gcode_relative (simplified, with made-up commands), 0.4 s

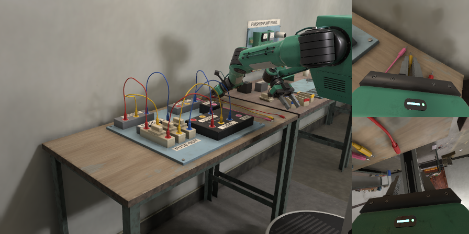R 354 -82 61, -81 10 -58, -12 -99 -1, 56. L 840 62 3, 68 47 -56, 57 -82 0, 11. Base. Camera -566 1284 558, 76 -55 -34, -58 -81 2

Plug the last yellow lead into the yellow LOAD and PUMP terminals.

T1 G91 G1 X11.4 Y9.5 Z0.0
T2 G91 G1 X-0.1 Y-0.1 Z15.7 A-1.1 B1.9 C-0.2 S0.0
